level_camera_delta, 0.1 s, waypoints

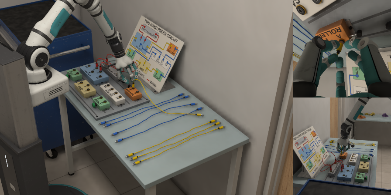R -86 1250 2058, 34 92 -18, 73 -14 67, 29, tips 0 -22 147, 21 -7 147, 13 18 146, -18 15 144, -20 0 142. Base. Camera 1346, 0 55 83, 100 0 0

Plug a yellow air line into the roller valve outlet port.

R499500501500500500499t500500500i500500500m500500500r505503502l498492505 B500501500
